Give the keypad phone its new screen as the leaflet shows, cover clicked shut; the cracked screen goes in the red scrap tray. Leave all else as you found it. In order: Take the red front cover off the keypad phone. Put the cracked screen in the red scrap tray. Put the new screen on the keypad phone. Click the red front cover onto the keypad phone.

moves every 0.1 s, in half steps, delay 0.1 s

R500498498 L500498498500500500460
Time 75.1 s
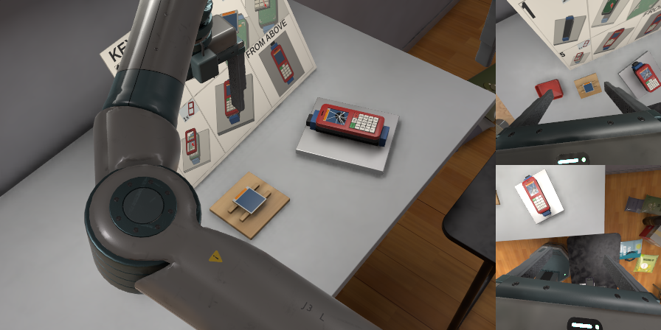C552 R601661435500600500581500558128e685607434 L474671406500600500581500558128e470615321

L512502501500498500460
L529508511500494500463
L552516522500488500500
L573524533500482500500
L592530541500478500500
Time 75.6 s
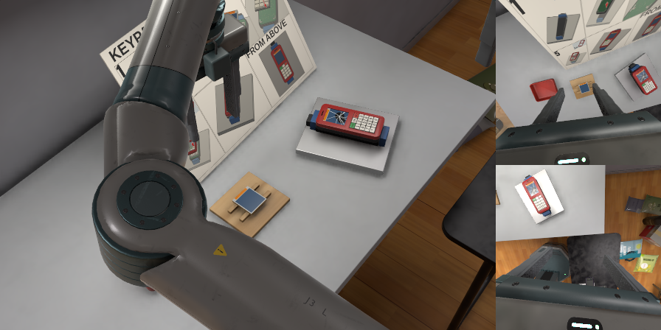C552 R601661435500600500581500558128e685607434 L480673409500600500578500562070e471615324

L605534549500474500500e545512562
L612536554502472500500e552510569
L616538554502472500500e558512571
L618538554502472500500e562518572
L617538552500472498500e568520572
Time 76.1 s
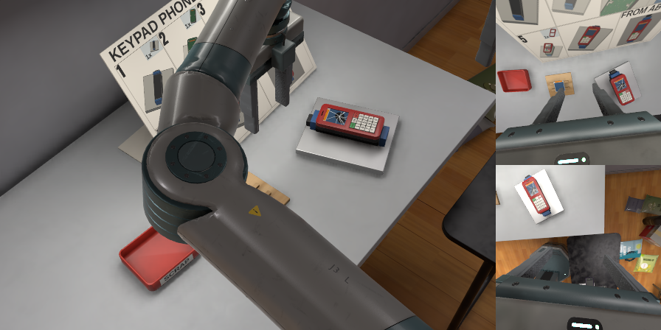C552 R601661435500600500581500558128e685607434 L503681420499600500565501576070e480617336

L616538554500472498500
L616540554502472498500
L616540554502472500500
L614538554502472500500
L599542546502474500500e584524558
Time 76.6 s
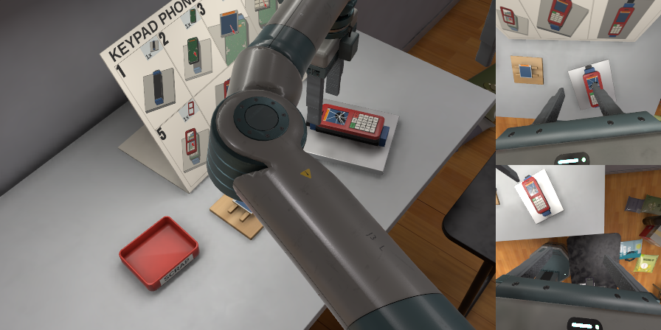C552 R601661435500600500581500558128e685607434 L528690433500600500547500588070e496622352

L575552533502480500500
L544552519
L521544507
L506530501
L502518498
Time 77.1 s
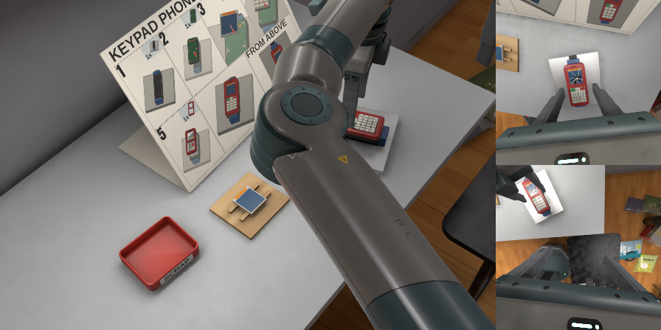C552 R601661435500600500581500558128e685606434 L541701439500600500537500593070e508627360

L502508498
hold
L500500496
hold
hold
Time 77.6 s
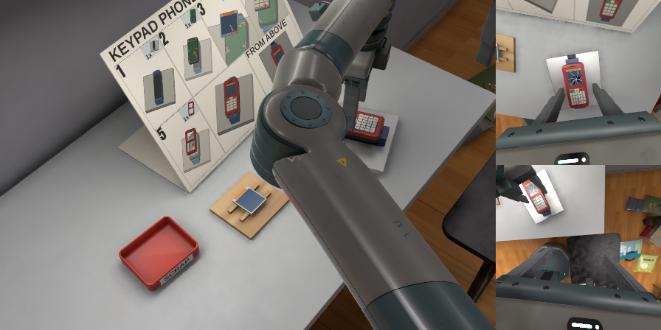C552 R601661435500600500581500558128e685607434 L541703439500600500537500593070e508629360

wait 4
L498496496
L499494494
hold
hold
hold
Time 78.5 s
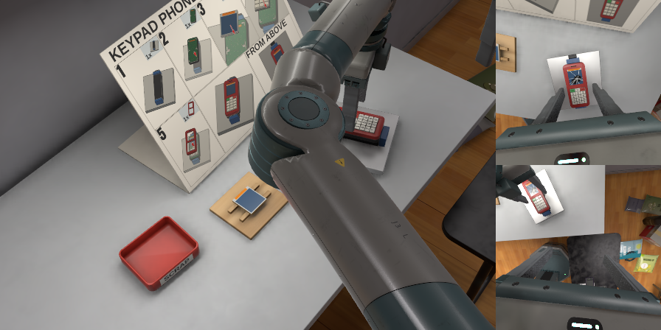C552 R601661435500600500581500558128e685607434 L541702439500600500537500593070e508629360

L495506493
L493512491500498500500
L493518491
L495518493
L498516496
L500512498
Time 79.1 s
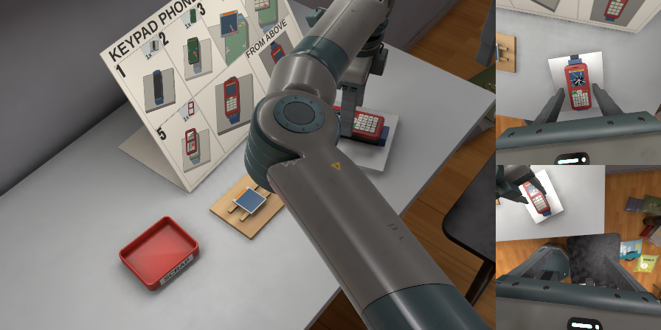C552 R601661435500600500581500558128e685607434 L540705438500600500536500593070e506630359

L500506498
hold
hold
hold
L500498498500500500460
L500498498500500500460
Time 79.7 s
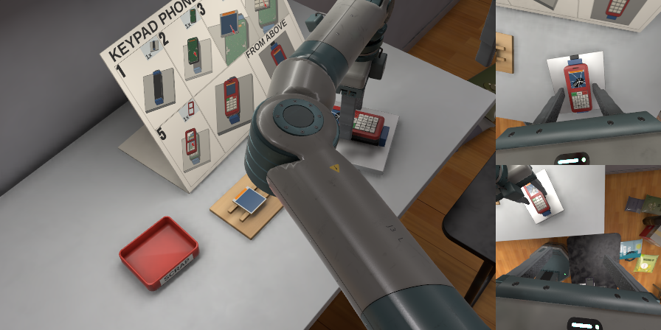C552 R601661435500600500581500558128e685607434 L540707438500600500536500593070e506632360

L500498496500500500460
L499498494500500500490
L498498496500500500490
L498498496500500500490
L498494496
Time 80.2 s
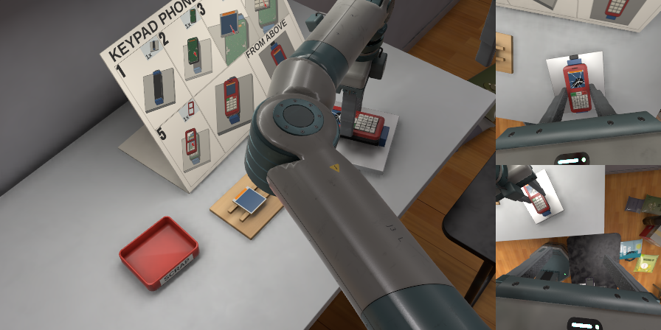C552 R601661435500600500581500558128e685607434 L540707438500600500536500593055e506632360

L498490496
L499478494
L499466494
L499458478
L496462451e463470473
L491476420
